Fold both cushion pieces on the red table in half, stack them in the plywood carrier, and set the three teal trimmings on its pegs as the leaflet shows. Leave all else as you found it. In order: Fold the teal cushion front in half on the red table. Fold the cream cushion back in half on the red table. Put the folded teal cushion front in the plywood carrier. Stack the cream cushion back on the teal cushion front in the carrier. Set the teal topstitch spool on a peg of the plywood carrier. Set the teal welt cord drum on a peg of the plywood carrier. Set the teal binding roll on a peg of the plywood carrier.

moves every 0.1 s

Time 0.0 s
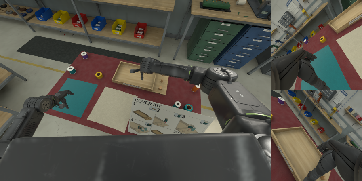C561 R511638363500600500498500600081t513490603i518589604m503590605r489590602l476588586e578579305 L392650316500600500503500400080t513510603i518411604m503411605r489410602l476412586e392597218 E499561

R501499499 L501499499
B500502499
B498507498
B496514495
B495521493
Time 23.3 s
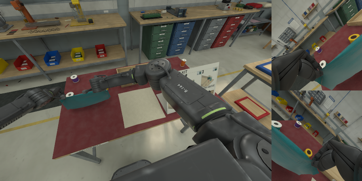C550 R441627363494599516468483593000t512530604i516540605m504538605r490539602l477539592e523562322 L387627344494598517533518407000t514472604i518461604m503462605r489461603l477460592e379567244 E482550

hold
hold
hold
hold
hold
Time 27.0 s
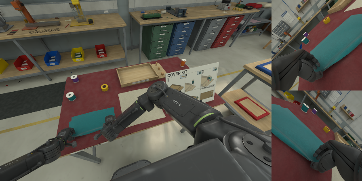C550 R458664315497600508468492594016t512525605i518553606m503554605r490553602l477555591e527585317 L403664296497600509533509406015t513474604i518447605m503447605r490447602l476445591e378578220 E482550

hold
hold
R502489498t500498500i500502500m500502500r500503500l500503500 L502490498499500500500t500503500i500497500m500497500r500497500l500497500
R502479497499500500500 L502479497498500500500r500496500l500496500
R501467500498500499500t500495500i500505500m500505500r500505500l500505500e504480511 L501468500t500505500i500495500m500495500r500495500l500495500e493480497
R503462506498500499500t500498500i500502500m500502500r500501500l500501500e507475513 L504462507498501499500t500503500m500497500r500497500
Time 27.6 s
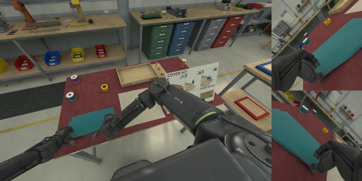C550 R458657315498600507468493594022t512522605i518556606m503557605r490557602l477559591e528582319 L404657296497600507533508406022t513478604i518443605m503443605r490442602l477441592e376574219 E482550

R515465517498500499500t500495500i500505500m500504500r500504500l500504500e519473516 L517466519498501499500t500504500i500496500m500496500r500496500l500496500
R531474527t500498500i500502500m500501500r500501500l500501500e531471518 L534474530498501499500r500498500l500498500
R544485533498501500500t500497500i500503500m500503500r500503500l500503500e542473517 L550484536498501500500t500503500i500498500r500498500l500498500
R551493534e548478513 L557491538i500498500m500498500r500498500l500498500
R554497534499502500500t501498500i500502500m500502500r500502500l500503500e551481509 L560496538499502500500
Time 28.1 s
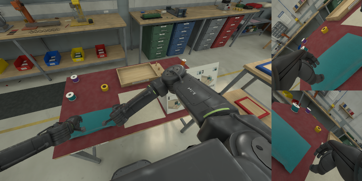C550 R472648327498600504468495595029t512519605i518560606m503560605r490561602l477562591e542571325 L419648309498600505532505405030t513482604i518439605m503439605r490439602l477437592e378576231 E482550

R554498533m500502500r500502500e551483505 L560498538t500502500
R554499532500502499500t500498500e551485501 L560498537500502500500
R554499532t500498500i500501500r500502500l500501500e551485498 L560498537500502500500i500499500m501499500r500499500l500499500
R554499532499502499500i500501500m500501500r500501500e549486495 L560498537
R554499533i500502500m500501500r500501500l500501500e549486492 L560499538500502500500t500501500i500498500m500499500r500499500l500499500
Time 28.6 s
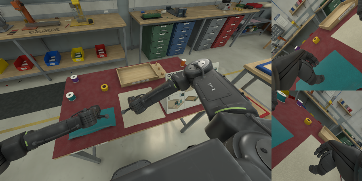C550 R494648341499600504471496596033t513517605i518562606m503562605r490563602l477564591e563564326 L444648326498600504530504405033t512483604i518438605m504438605r490437602l476436592e391586254 E482550

R554499533499502500500t500499500m500501500e548491488 L561499537m500499500
R554499533t500499500m500501500r500501500l500502500e548496484 L560498537t500502500m500499500r500499500l500499500
R554499532500502500500m500501500e544495483 L560498537500501500500t500501500m500499500
R553499532t500499500i500501500m500501500r500501500e537493484 L558498537500502500500t500501500m500499500r500499500l500499500
R548499529t500499500e531494485 L553498533
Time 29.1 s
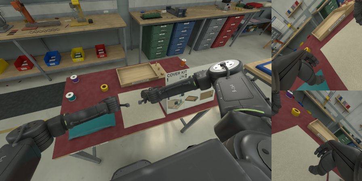C550 R516648355499600503473497596036t512516605i518564606m503564605r489564602l477566591e583561319 L469648342498600503528503404036t512485604i518437605m503436605r490436602l476435592e412590273 E482550

R541499524500501499500e525499486 L545498528
R528499516e518502489 L531499519500501499500
R517498510 L518499511
R507499504500501500500
hold
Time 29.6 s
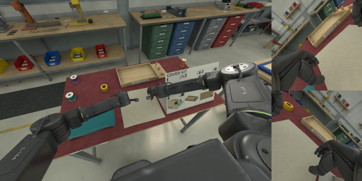C550 R526648361499600502474497596036t512515605i518564606m503564605r489564602l477566591e590560315 L479647349499600502527502404036t512485604i518437605m503436605r490436602l476434592e425590280 E482550

L500499500
L500499499501500500500
hold
hold
hold
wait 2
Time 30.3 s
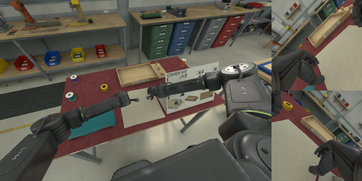C550 R526648362499600502474497597036t512515605i518564606m503564605r489564602l477566591e590561315 L480647349499600503527503404036t512485604i518437605m503436605r490436602l476434592e426590280 E482550

R498499498 L498500499
R497499498 L497500499
hold
hold
L499499498
hold
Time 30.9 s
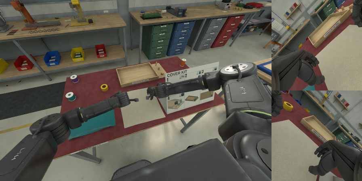C550 R526648361499600502474497597036t512515605i518564606m503564605r489564602l477566591e590561315 L479647349499600503527503404036t512485604i518437605m503436605r490436602l476434592e425590280 E482550

hold
R500507498 L500507497
R500515496 L500516496
R500525495 L500526495
R501531495 L499531495
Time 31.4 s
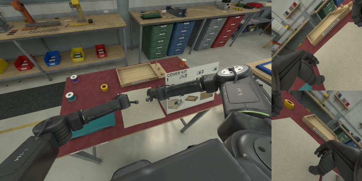C550 R526654361499600502474497597036t512515605i518564606m503564605r489564602l477566591e589563315 L479653348499600503527503404036t512485604i518437605m503436605r490436602l476434592e426592279 E482550

R501531496 L499531496
R500528496 L499528496
R500523497500499500500e490513502 L499523497500500500500
R499519497 L500519498
R500512498 L500512499
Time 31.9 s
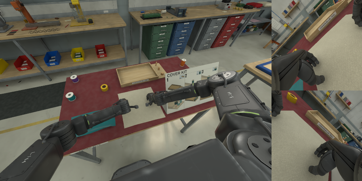C550 R526665360499600502473498596036t512515605i518564606m503564605r489564602l477566591e586570316 L479664347499600503527503404036t512485604i518437605m503436605r490436602l476434592e430597276 E482550

hold
R500502499
L499501499
hold
Rt500499500
L499502499t500501501
R500503499 L499503499t500502501
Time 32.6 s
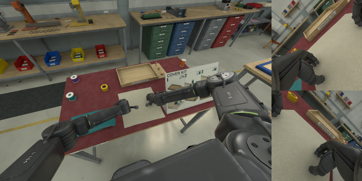C550 R526665360499600502473498596036t512515604i518564606m503564605r489564602l477566591e585571316 L479665348499600503527503404035t512485604i518437605m503436605r490436602l476434592e431598277 E482550

R500504499t501499501 L499504499
L499505499
hold
R500505500t501498501 Lt501503500
Rt501504500i500494500m500495500r500495500l500494500 Lt500496500i500504500m500505500r500505500l500505500
hold
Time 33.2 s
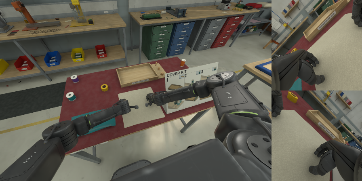C550 R526665361499600502473498596035t512515605i518563606m503563605r489563602l477565591e584571317 L479665348499600502527502404034t512484604i518437605m503437605r490437602l476435592e431598277 E482550

Rt501505500i500494500m500495500r500495500l500494500 Li500504500m500505500r500505500l500505500
R500505500i500493500m500495500r500495500l500495500 Lt500496500i500504500m500505500r500505500l500505500
Rt501505500i500493500m500495500r500495500l500495500 Lt500496500m500505500r500505500l500505500
Ri500492499m500495500r500495500l500495500 Lt501495500i500504500m500505500r500505500l501505500
Rt501501500i500493499m500495500r500495500l500495500 Li500504500m500505500r500505500l501506500
